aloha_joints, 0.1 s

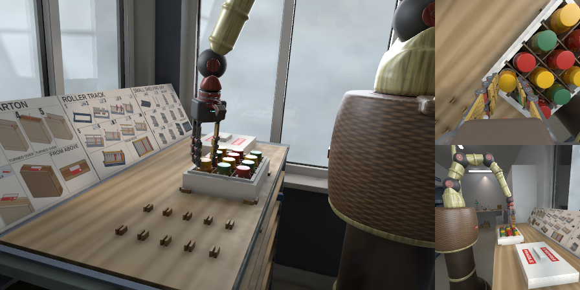R joints -21 25 47 85 -13 20 68, 539 170 113, 6 -6 -100, -58 -81 1, 40. Torso joints 418. Base. Camera 102 972 395, 43 -87 -26, -89 -46 6
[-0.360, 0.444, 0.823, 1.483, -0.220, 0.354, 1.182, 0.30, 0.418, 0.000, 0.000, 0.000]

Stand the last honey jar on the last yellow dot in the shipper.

[-0.359, 0.454, 0.831, 1.477, -0.228, 0.338, 1.191, 0.24, 0.418, 0.000, 0.000, 0.000]
